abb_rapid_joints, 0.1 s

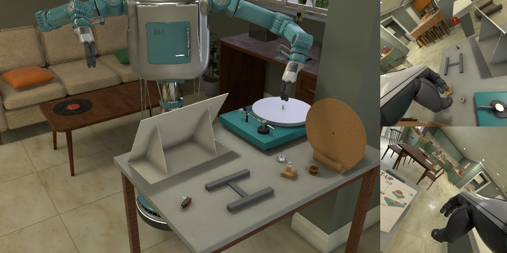R joints 44 75 -30 131 62 -68 36, 437 -293 430, 17 4 -98, 95 25 18, 44, tips 15 17 124, 21 77 125, 4 77 125. L joints 26 69 -21 86 86 -64 -24, 452 465 276, -11 -2 -99, -90 43 9, 18, tips 16 -31 123, 21 -63 125, 4 -66 125. Torso joints 456. Base. Camera 1860 20 904, -88 4 -47, 5 100 -1
T_ROB_R: MoveAbsJ [43.6,74.6,-29.9,130.8,62.3,-67.9,36.4], vmax, fine, tool0;
T_ROB_R: g_MoveTo 44.3;
T_ROB_R: Set_thumb [15.3,17.4,124.0];
T_ROB_R: Set_index [21.1,76.7,125.4];
T_ROB_R: Set_middle [4.3,76.7,125.1];
T_ROB_L: MoveAbsJ [25.8,68.6,-21.4,85.5,86.4,-63.8,-24.3], vmax, fine, tool0;
T_ROB_L: g_MoveTo 18.4;
T_ROB_L: Set_thumb [15.6,-31.3,123.1];
T_ROB_L: Set_index [20.7,-63.4,124.8];
T_ROB_L: Set_middle [4.4,-66.0,124.8];
Set_torso [456.5];
Set_base [0.0,0.0,0.0];

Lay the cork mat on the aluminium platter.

T_ROB_R: MoveAbsJ [43.7,74.6,-29.9,130.8,62.3,-68.0,36.4], vmax, fine, tool0;
T_ROB_R: Set_thumb [15.4,17.3,124.0];
T_ROB_R: Set_index [21.2,77.0,125.3];
T_ROB_R: Set_middle [4.3,76.6,125.2];
T_ROB_L: MoveAbsJ [21.1,72.1,-16.9,83.3,91.0,-58.4,-47.0], vmax, fine, tool0;
T_ROB_L: g_MoveTo 23.5;
T_ROB_L: Set_thumb [14.8,-27.3,124.8];
T_ROB_L: Set_index [20.6,-66.7,125.5];
T_ROB_L: Set_middle [4.4,-66.7,125.2];
Set_base [0.0,0.1,0.0];
